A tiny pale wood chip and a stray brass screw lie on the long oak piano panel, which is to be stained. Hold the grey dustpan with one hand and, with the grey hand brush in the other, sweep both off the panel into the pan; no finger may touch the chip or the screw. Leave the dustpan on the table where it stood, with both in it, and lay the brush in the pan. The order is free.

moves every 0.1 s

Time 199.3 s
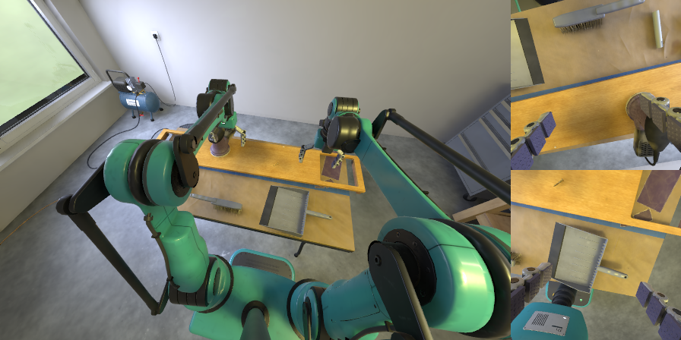C555 R564639356500600500598500479116e550549253 L471643389500600500402500521116e463553286

R500499499 L500498499
R500501499 L500501499
R500508499e500510503 L500508499e500510503
R500516499e500518502 L500516499e500519502
R500520499e500524501 L500520499e500524501
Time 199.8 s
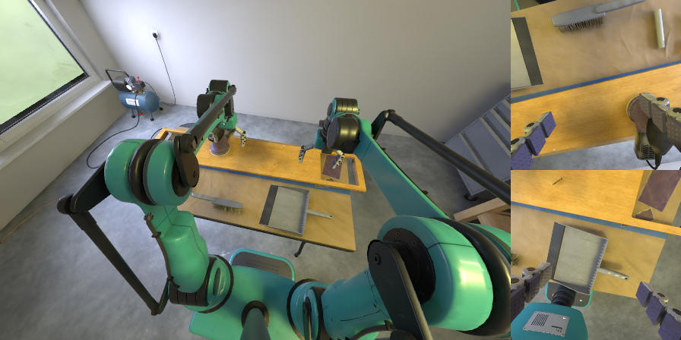C555 R564639356500600500598500479116e550548254 L471644389500600500402500521116e463552286

R500516499e500520501 L500516499e500520501
hold
hold
hold
hold
hold
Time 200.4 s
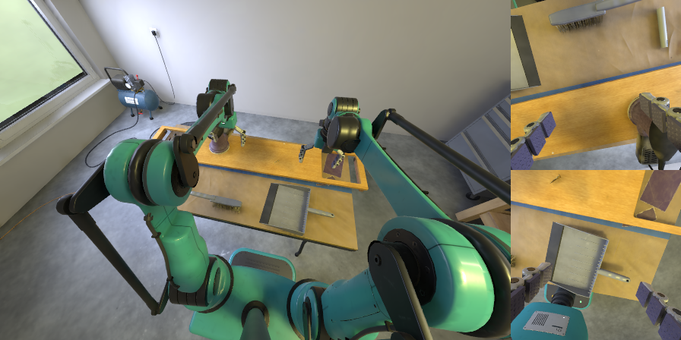C555 R563639356500600500598500479116e550549253 L471643389500600500402500521116e463553286

R501502496500496500500 L496502494500505500500
R503507492499490500488 L490505487501511500488
R506515484499481500500 L481511476501521500500
R508522478498473500477 L473517467502529499477
R510528474498467500500 L468523461501535499500
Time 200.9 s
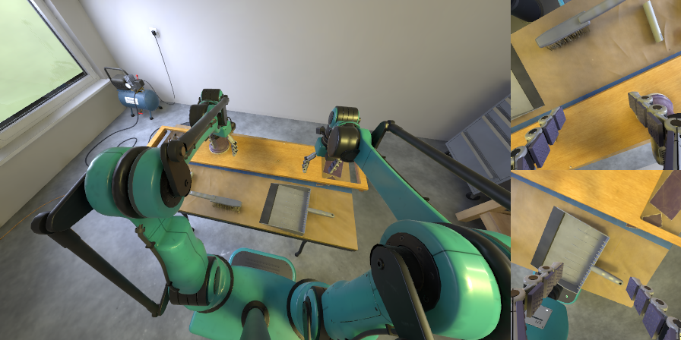C555 R566645351500600498600500503092e550549252 L464649381501600501412500547093e462551281

R511533473497464500486 L465527458501537499488
R511537473497464499500 L465529458501538500500
R511540473497464499486 L466532459501538499486
R511541473497464498500 L467533461501538499500
R510543475497463498487 L468535462501538499487
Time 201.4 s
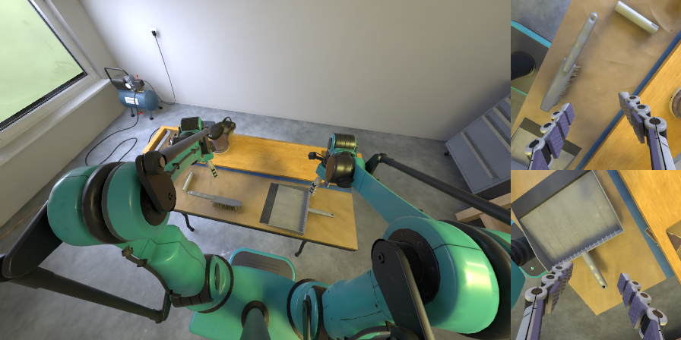C555 R571663339503600495583500556066e551549253 L449663363505600502452500588066e459549273

R509545477498463498500 L470536464500538499500
R509546479498464498500 L473537467500538499500
R508546481498465498500 L476537471500538499500
R506544484498466497500 L480535475500536499500
R505535488499473498500 L485528481499529500500
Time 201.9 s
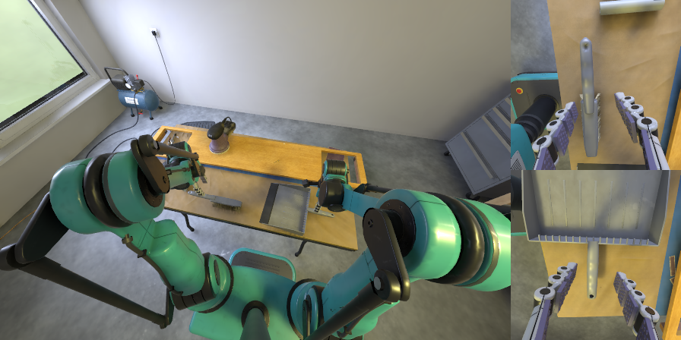C555 R574684331510599496542500591058e554552263 L438680350508600500507499600058e455550277

R503524492499481498500 L491520488499521500500
R502512496499490499500 L496510493499512500500
L499503497500505500500
R500500499500499500500
hold
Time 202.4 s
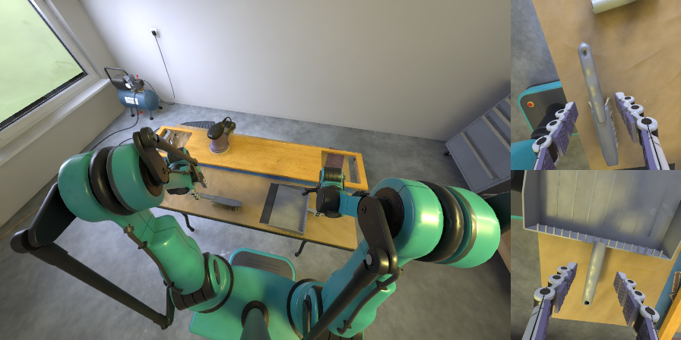C555 R575689330511599496530500595058e555554268 L436684348507600499521500598058e453552282

hold
L500499499
hold
R501498499
R501497498
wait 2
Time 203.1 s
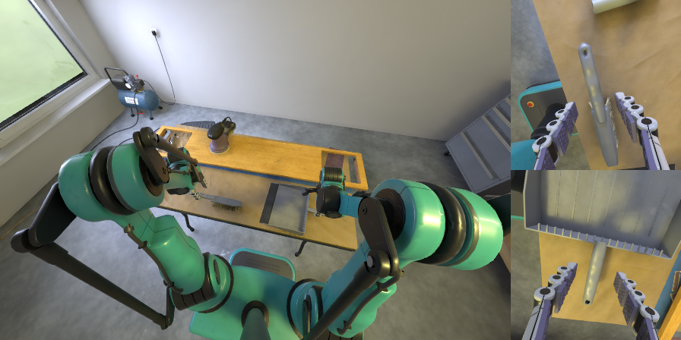C555 R575689329511599497530500595058e555553268 L436684348507600498521500598058e453552282

hold
R500504499 L500504499
R500511499 L500510499
R500521499 L499520500
R500527500 L499527500
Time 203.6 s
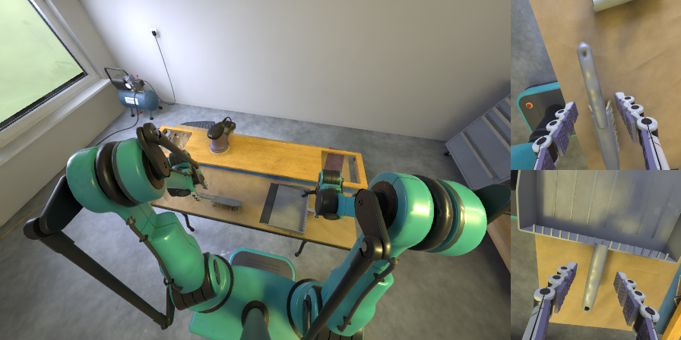C555 R575694329511599497530500595058e555555272 L436689348507600499521500598058e451553286

R500527500 L499527500
R500523499 L500523499
R500517498 L500516499
R500512498 L500512498
R500507499 L500507499
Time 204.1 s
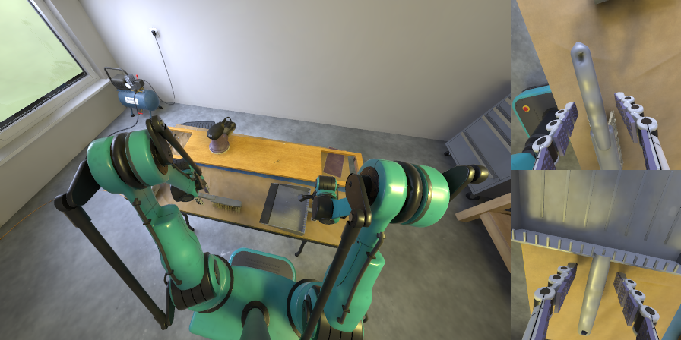C555 R575703329511599497530500595058e558561282 L436699348507600499521500598058e448558296

hold
hold
R500498499500500500460 L501498499500500500460
R501498499500500500460 L501498499500500500460
R501499499500500500460 L500498499500500500460
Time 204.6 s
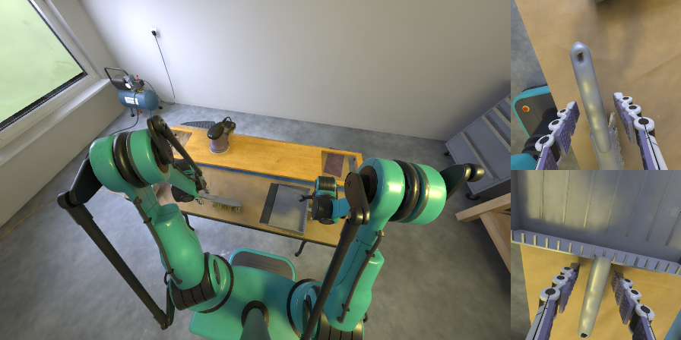C555 R575703329511599497530500595040e558561283 L436699348507600498521500598045e448559297

R501499499500500500460 L500498499500500500460
R500499500500500500472 L500498499500500500467
hold
hold
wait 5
L501497499
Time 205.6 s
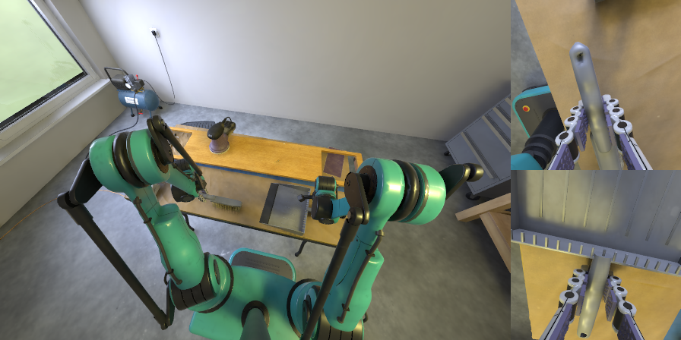C555 R575704329511599496530500595020e558562283 L436699348507600498521500598021e448559297

hold
hold
L500497498
hold
hold
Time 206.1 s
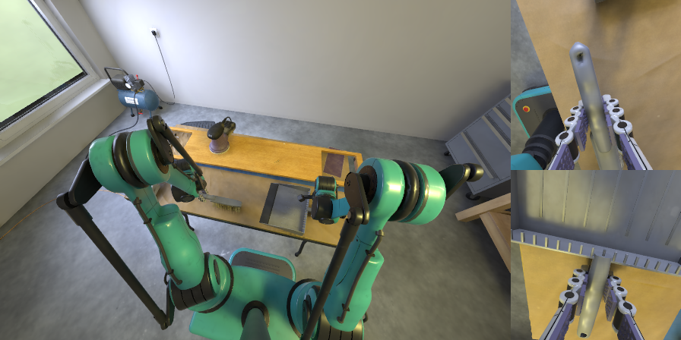C555 R575704329511599496530500595020e558562283 L436699348507600498521500598021e448558296

R494499499500503501500 L501490500
R487499498500506500500 L503480503
R474499497500512500500 L509467511500499499500
R465499496500517501500 L517459521501498500500
R459498495500520501500 L526460532501497500500
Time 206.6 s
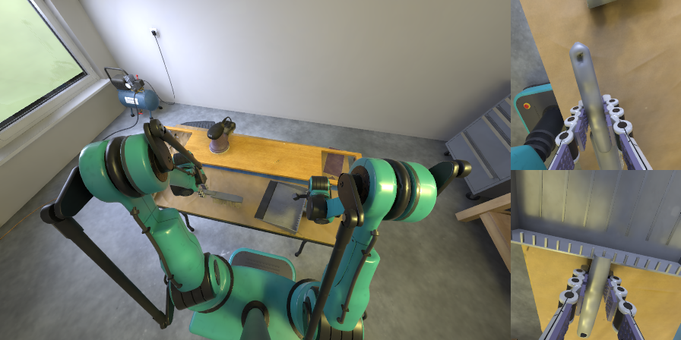C555 R567704329512599495542500591020e554561284 L438690351507600498520500598021e452554289

R458498494500521501500 L532467541501496499500
R459498493501522501500 L536476547501495499500
R461498493501522502500 L538482550501495499500
R464498492501522502500 L540487551502495499500
R467498492500522502500 L540490551502496499500
